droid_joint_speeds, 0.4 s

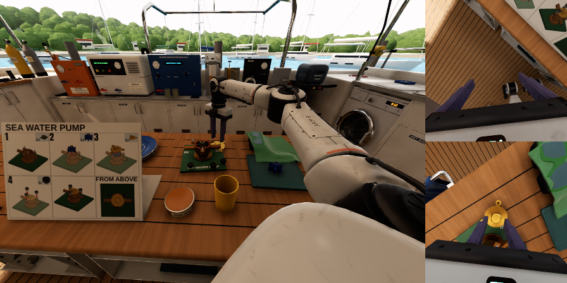R joints 102 52 -106 46 -80 91 -100, 546 -533 69, 0 0 -100, -100 -4 0, 47. L joints 115 49 -99 95 -73 98 -134, 469 260 160, 0 0 -100, 0 -100 0, 128. Torso joints 216. Base. Head -46 33. Camera 132 -64 446, 58 -61 -54, -72 -69 0

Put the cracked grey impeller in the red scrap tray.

[0.27, -0.06, 0.06, 0.12, -0.04, 0.30, 0.18, 0.76, 0.00, 0.00, 0.00, 0.00, 0.00, 0.00, 0.00, 0.00, 0.000, 0.000, 0.000, 0.000, 0.00, 0.00]
